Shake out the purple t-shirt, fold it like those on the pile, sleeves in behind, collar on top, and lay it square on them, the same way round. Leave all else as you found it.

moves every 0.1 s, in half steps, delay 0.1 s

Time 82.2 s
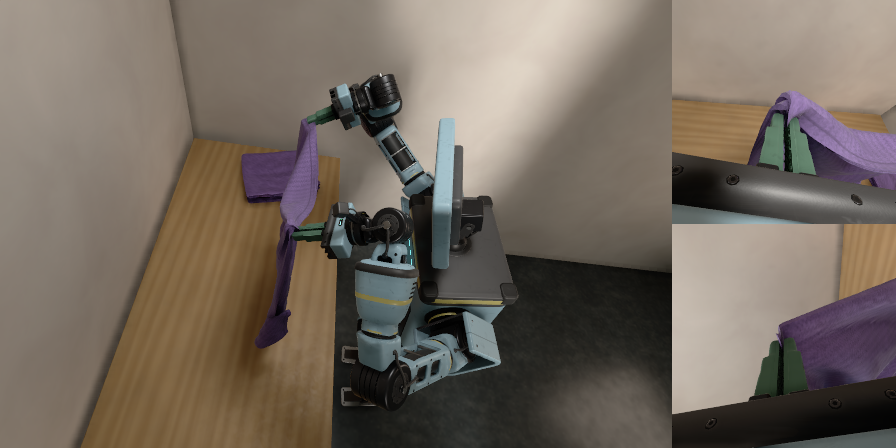C553 R508673463414550488549587507003e566705517 L505673371415550518520500598004e554697302

R487502499499496503500 L506502501500504500500
R470506498499492503500 L513506501499506503500
R452510496501486504500 L520510501499510503500
R442510492499482506500 L524510503501514502500
R440512492499482506500 L524512503501514502500
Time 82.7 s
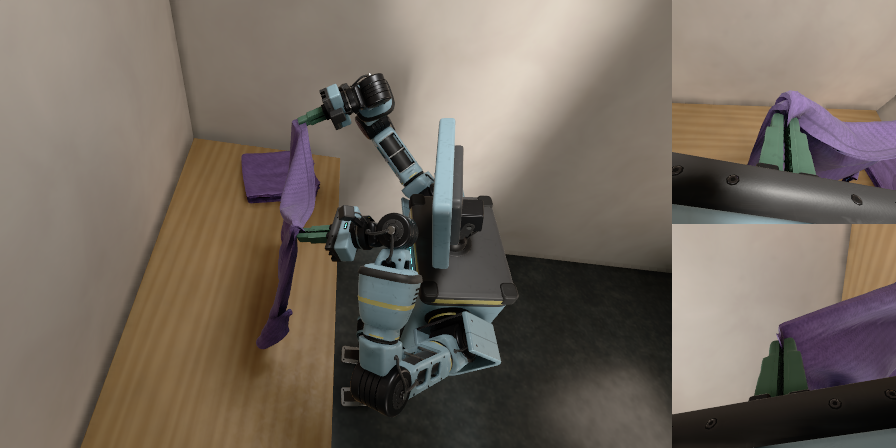C553 R500675463414548481546588511003e564708517 L509675371416549522526500597004e554698300

R438512490500480507500 L527512504501514502500
R437512488498480508500 L527512511501514502500
R436512487497482507500 L527512516501514502500
R439512483497482507500 L524514518501514502500
R442512481497480507500 L522512519501514502500
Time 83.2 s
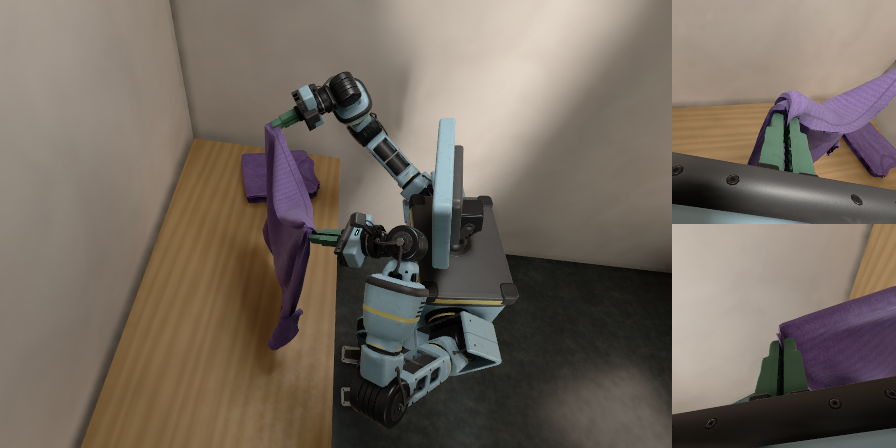C553 R483678460417542465539591517003e559715515 L516679374418547534538500592004e554702296

R441512479496480505500 L523514521501514502500
R442512478498482504500 L523514523501514502500
R454510480499486506500 L518510520501512502500
R468506485499490506500 L512506514501508502500
R486502493 L505502508500504500500
